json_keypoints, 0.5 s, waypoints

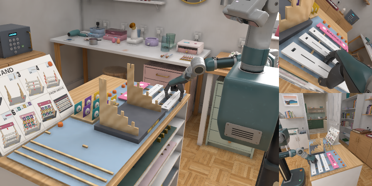R 421 -387 32, -1 0 -100, 100 0 -1, 51, tips 15 14 124, 24 80 125, 6 80 125, -10 40 66, -21 40 59. Base. Camera 3 860 624, 41 -82 -40, -88 -46 4
{"arm": {"points": [421.7, -387.1, 151.6, 385.4, -387.6, 31.9, 456.1, -387.3, 31.3], "thumb": [15.0, 13.9, 124.2], "index": [23.7, 79.5, 125.3], "middle": [6.1, 79.6, 125.3], "ring": [-10.0, 40.2, 65.9], "little": [-21.1, 39.5, 59.1]}, "base": [0.0, 0.0, 0.000]}

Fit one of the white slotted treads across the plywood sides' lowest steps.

{"arm": {"points": [422.0, -387.3, 151.2, 399.0, -387.7, 31.4, 442.6, -387.5, 31.0], "thumb": [17.6, 50.9, 114.8], "index": [22.2, 60.0, 122.4], "middle": [6.1, 60.7, 120.3], "ring": [-10.0, 40.2, 63.4], "little": [-21.1, 39.5, 56.1]}, "base": [0.0, 0.2, 0.000]}
